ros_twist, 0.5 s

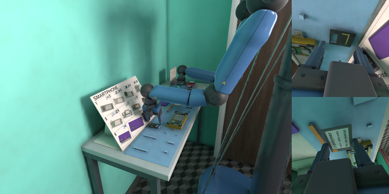R 431 -144 844, 5 31 -95, -99 16 0, 57. L 513 112 825, -2 -33 -94, 100 -7 0, 70. Base. Camera 210 917 1309, 37 -85 -36, -92 -38 -5

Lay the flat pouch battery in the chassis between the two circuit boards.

right_twist: {linear: {x: -0.053, y: 0.226, z: -0.004}, angular: {x: 0.01, y: 0.00, z: 0.14}}
right_gripper: {position: 0.053}
left_twist: {linear: {x: 0.000, y: 0.000, z: 0.000}, angular: {x: 0.00, y: 0.00, z: 0.00}}
left_gripper: {position: 0.070}
cmd_vel: {linear: {x: 0.000, y: 0.000}, angular: {z: 0.000}}
